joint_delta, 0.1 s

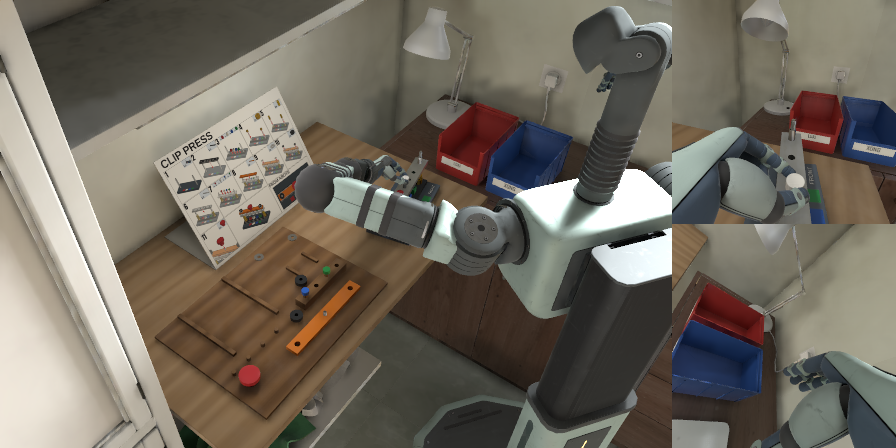R joints 171 67 44 117 79 -12 -45, 428 -349 318, 0 0 -100, 100 0 0, 81, tips 13 -10 103, 18 89 104, 3 90 105, -11 90 102. L joints 110 56 40 100 -6 -24 -32, 513 149 126, -24 -76 -60, -95 32 -2, 6, tips 13 -26 104, 13 -52 105, 6 -38 52, -8 -36 47. Torso joints 754. Base. Camera -575 667 1091, 69 -21 -69, -30 -95 0

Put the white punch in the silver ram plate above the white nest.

L490497499495493501497494t501488496i502512496m500501501r500500500 B500500500
